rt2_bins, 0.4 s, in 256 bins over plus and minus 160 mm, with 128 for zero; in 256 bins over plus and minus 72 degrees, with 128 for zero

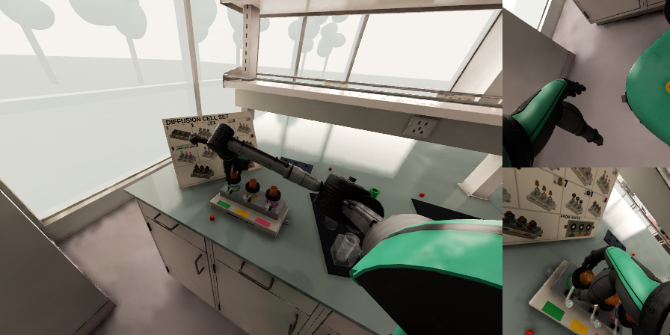R 584 -279 966, -1 0 -100, 61 -79 -1, 48, tips 15 14 125, 24 76 125, 6 77 125, -10 43 56, -22 42 51. L 131 313 418, -13 16 -98, -99 7 14, 96, tips 15 12 123, 21 -106 124, 4 -106 125, -13 -107 122, -28 -104 102. Base. Head -32 28. Camera 123 -48 1342, 70 -47 -54, -53 -85 5

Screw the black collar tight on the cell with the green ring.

0 127 130 128 129 127 212 111 128 124 128 128 130 128 128 131 128 128 128 128 128 128 128 128 128 128 128 128 128 0 128 128 128 128 128 128 128 128 128 128 128 128 128 128 128 128 128 128 128 128
